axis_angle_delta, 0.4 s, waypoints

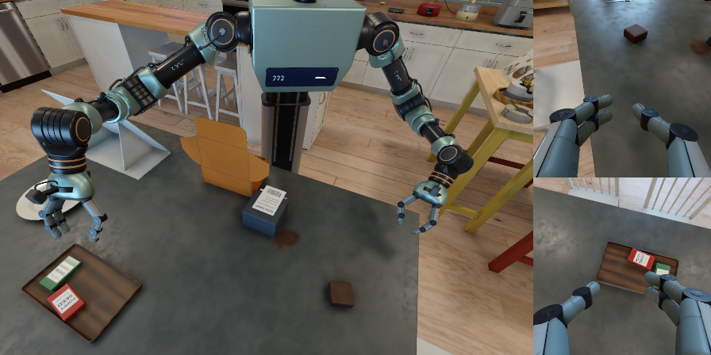R 553 -572 984, 40 -14 -90, -24 -97 5, 59, tips 0 -39 145, 12 38 146, -12 38 146. L 500 301 846, 46 -54 -71, -77 -64 -1, 25, tips 0 21 145, 12 -20 147, -12 -20 147. Base. Camera 905 -195 1469, -71 9 -69, 9 100 3

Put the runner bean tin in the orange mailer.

right position: -0.7 -10.3 -9.5; rotation: -0.45 -0.85 -0.29 17.8; gripper: 6.0; thumb: 0.0 0.0 0.0; index: 0.0 0.0 0.0; middle: 0.0 0.0 0.0
left position: -0.1 0.0 0.0; gripper: 2.4; thumb: 0.0 0.1 0.0; index: 0.0 0.0 0.0; middle: 0.0 0.0 0.0
